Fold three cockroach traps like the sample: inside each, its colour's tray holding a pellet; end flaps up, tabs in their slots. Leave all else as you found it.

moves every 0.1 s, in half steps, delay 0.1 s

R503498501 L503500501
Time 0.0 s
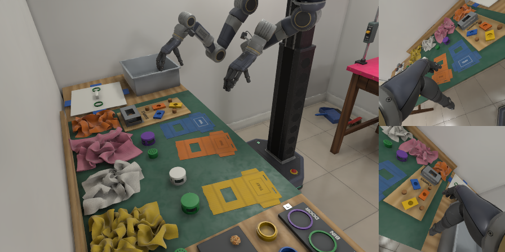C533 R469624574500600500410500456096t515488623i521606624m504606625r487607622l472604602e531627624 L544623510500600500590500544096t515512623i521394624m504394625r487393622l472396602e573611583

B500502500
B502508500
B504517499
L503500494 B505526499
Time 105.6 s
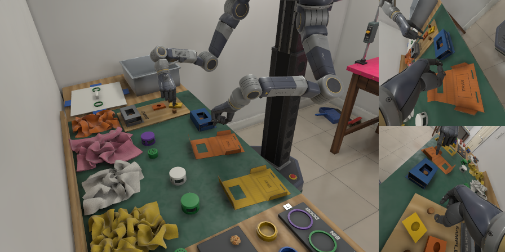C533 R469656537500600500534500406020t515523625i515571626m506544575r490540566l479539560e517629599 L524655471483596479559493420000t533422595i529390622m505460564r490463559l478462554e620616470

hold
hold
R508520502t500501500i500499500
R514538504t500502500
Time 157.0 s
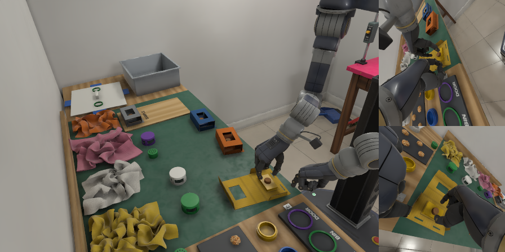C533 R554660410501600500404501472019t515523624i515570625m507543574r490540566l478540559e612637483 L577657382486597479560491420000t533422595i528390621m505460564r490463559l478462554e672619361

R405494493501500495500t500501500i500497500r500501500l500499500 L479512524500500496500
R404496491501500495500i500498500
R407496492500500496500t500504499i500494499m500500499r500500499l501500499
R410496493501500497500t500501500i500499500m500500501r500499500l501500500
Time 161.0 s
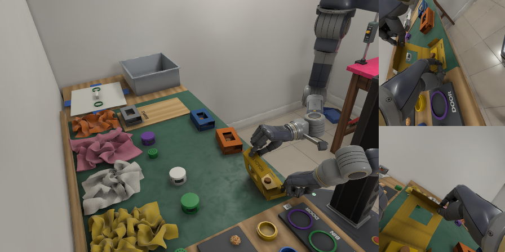C533 R545642416424561478441421484000t515542624i516554625m506544568r491540559l479539554e626642503 L573669386488598482559492420000t533422595i529389621m505460564r490463559l478462554e668622365

R564514518489500537500
R542514512493498523500m500500497r499501498l500501498
R520508507497498511500
R497504499
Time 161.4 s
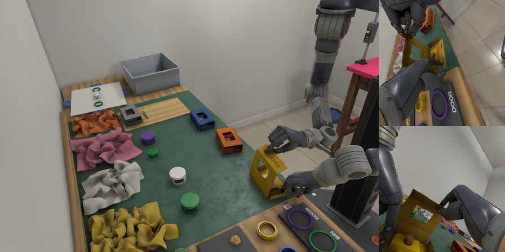C533 R557643419412540474462408489000t515542624i516554625m506544565r490541557l479540552e631642511 L573669386488598482559492420000t533422595i529389621m505460564r490463559l478462554e668622365

R480500493501502497500m500501498r500502499l500501499 Li502506502
R470504492503500494500
R466512490504500491500
R469520490504500491500 Li502506501
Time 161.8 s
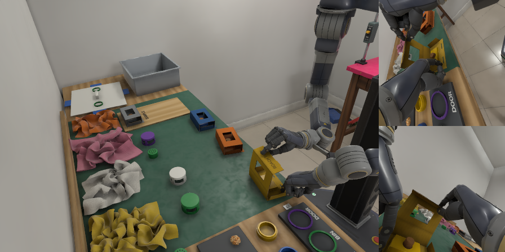C533 R552644417413542475460409489000t515542624i516555626m506545563r490543556l478541551e630642509 L573669386487597482559492420000t533422595i529389621m505460564r490463559l478462554e668622365

R473530493503500489500
R481536495503500489500 Li501507502
R489540497505500488500t501508497i503482494l500501500
R497534502
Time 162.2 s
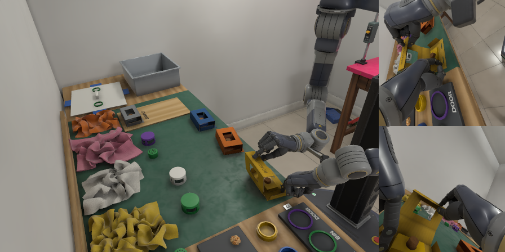C533 R547648416415547475455412488000t515544623i515563627m506545562r490543556l478541551e628642506 L573669386488597481559492420000t533422595i529389621m505460564r490463559l478462554e668622365

R499520503
R482498497501500495500
R458482488504500491500t501507498i503486495 Li501508503
R450474485504500486500t500503499i501495498
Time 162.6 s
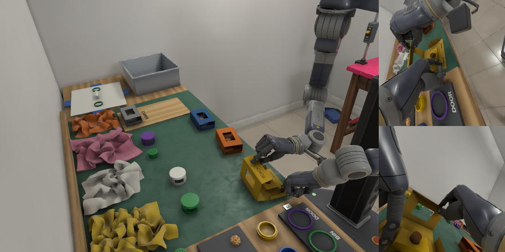C533 R544650415417551476451414486000t515543623i516556626m506545562r490543556l478542551e628642505 L573669386488597482559492420000t533422595i529389621m505460564r490463559l478462554e668622365

R456474489504500484500t500500499i500502500
R479476496506500483500t500499499i499504500
R502476503506500483500t500497500i499504500
R513472506506500478500t500496500i499505500
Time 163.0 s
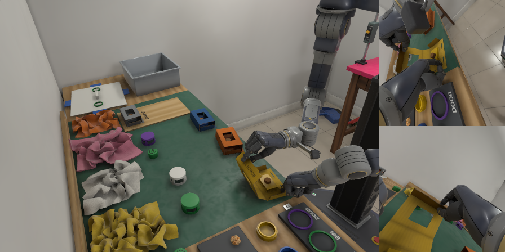C533 R537645413424562478441421483000t515542623i516558626m506545562r490543556l478542551e624642501 L573669386488598482559493420000t533422595i529390621m505460564r490463559l478462554e668622365

R513468506508500470500t500489501i499508500m500499504r500499504l500499503
R510470508513500455500t500489501i499506500 L500506504e486488492
R506480510518500440500m500499508r500498507l501498506 L495492512i501509502
R491486505520500435500i500500499m500500504l500499503 L494478510
